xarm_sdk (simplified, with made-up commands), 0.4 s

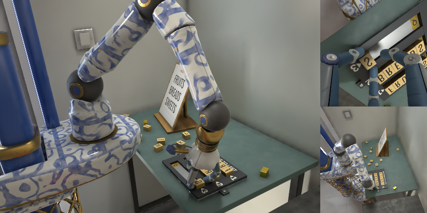R 285 -276 36, 0 34 -94, 88 45 17, 37, tips 0 -28 147, 19 12 144, -25 14 147. Base. Camera -68 -804 523, 40 84 -36, 89 -46 -8
arm.set_servo_cartesian([285.3, -275.7, 35.7, 170.0, -17.4, 120.4])
arm.set_gripper_position(221)
arm.move_thumb(0.0, -28.3, 146.5)
arm.move_index(19.3, 11.6, 144.4)
arm.move_middle(-24.7, 14.3, 146.6)
base.move(0.0, 0.0, 0.0)

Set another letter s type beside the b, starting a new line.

arm.set_servo_cartesian([285.3, -275.9, 56.0, 170.0, -17.4, 120.4])
arm.set_gripper_position(242)
arm.move_thumb(0.0, -29.2, 146.7)
arm.move_index(22.4, 13.2, 145.9)
arm.move_middle(-26.2, 14.8, 147.0)
